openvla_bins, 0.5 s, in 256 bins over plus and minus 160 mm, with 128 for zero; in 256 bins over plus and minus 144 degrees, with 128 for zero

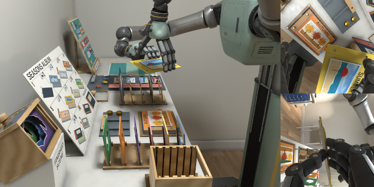R 54 -152 1150, 62 28 -73, 2 -94 -35, 0, tips 0 -8 144, 23 5 146, 0 5 146, -23 6 146. L 47 -121 984, -11 89 43, -73 -37 57, 126, tips 0 79 143, 23 -76 145, 0 -77 145, -23 -76 145. Base. Camera 471, 1 -94 -35

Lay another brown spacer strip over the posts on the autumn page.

128 128 129 128 128 128 0 128 128 128 128 128 128 128 128 128 128 128 128 115 106 171 129 135 132 255 128 128 128 128 128 128 128 128 128 128 128 128 128 128 128
